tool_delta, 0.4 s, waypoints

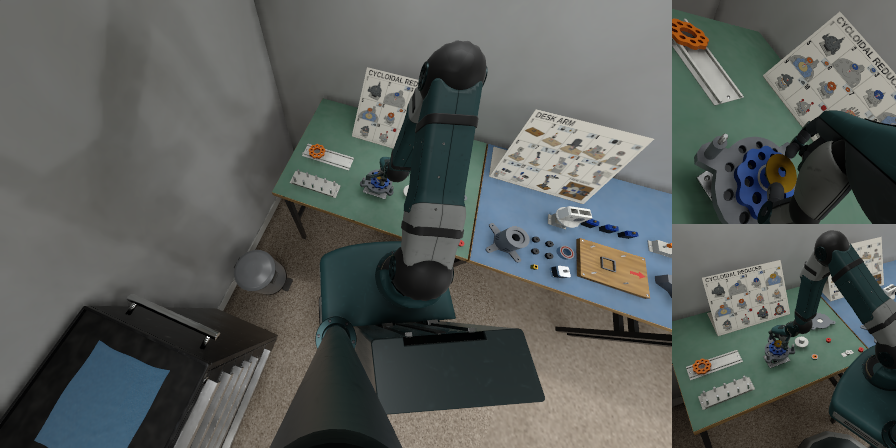R 194 820 535, 0 100 -1, 9 1 100, 23, tips 17 21 107, 17 72 108, 7 45 64. Base. Camera 926, 0 93 36, 100 0 0

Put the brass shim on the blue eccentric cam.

R502501504499500499484t500503499i501495498m500500500 B500500500
